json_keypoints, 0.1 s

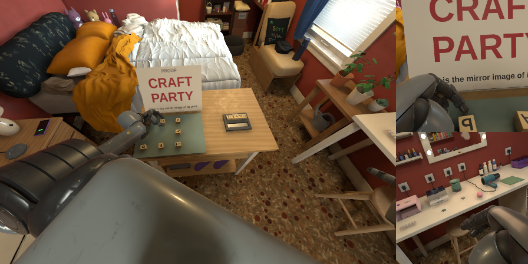R 420 -409 1080, 76 -4 -65, -10 -99 -6, 96, tips 17 -13 122, 29 106 123, 6 107 125, -18 107 121. L 428 439 830, 33 -43 -84, -69 -72 9, 23, tips 16 -19 123, 26 -73 125, 6 -44 75, -13 -40 66. Base. Head 27 58. Camera 112 32 1448, 48 25 -84, 46 -89 0
{"right": {"points": [329.0, -404.4, 1158.0, 425.9, -351.8, 1083.0, 413.7, -466.9, 1076.3], "thumb": [16.8, -12.7, 121.9], "index": [29.1, 106.0, 123.5], "middle": [5.6, 107.0, 124.6], "ring": [-18.0, 106.8, 121.1]}, "left": {"points": [388.2, 491.1, 930.7, 413.4, 423.9, 832.1, 443.3, 454.8, 828.2], "thumb": [16.4, -19.2, 123.2], "index": [25.9, -73.5, 124.7], "middle": [5.6, -44.1, 74.9], "ring": [-13.1, -39.9, 66.3]}, "base": [0.0, 0.0, 0.000], "head": [0.480, 1.004]}

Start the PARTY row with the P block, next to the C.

{"left": {"points": [388.0, 491.3, 930.8, 414.8, 425.6, 832.0, 441.7, 453.5, 828.4], "thumb": [16.4, -24.2, 123.2], "index": [24.9, -69.4, 124.7], "middle": [5.6, -44.1, 75.0], "ring": [-13.3, -39.9, 65.7]}, "base": [0.0, 0.1, 0.000]}
